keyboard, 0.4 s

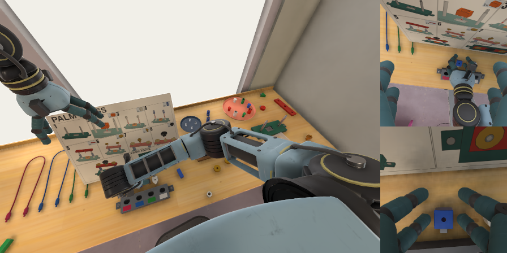R -217 606 194, -8 94 33, 97 0 23, 34, tips 19 -25 131, 19 25 131, -19 25 131, -19 -25 131. L -319 314 243, 0 100 0, 91 0 42, 112, tips 19 66 131, 19 -66 131, -19 -66 131, -19 66 131. Base. Head -25 52. Camera 632, 0 79 61, 100 0 0

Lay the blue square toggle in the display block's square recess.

R> x13 thumb 0 7 0 index 0 -7 0 middle 0 -6 -1 ring 0 7 0
